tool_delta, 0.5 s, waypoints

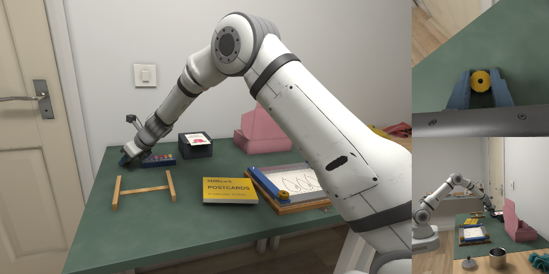R -278 361 678, -64 73 27, 38 -1 93, 25. Camera 376, 1 35 94, 100 -4 0

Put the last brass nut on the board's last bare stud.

R509498469504499488475
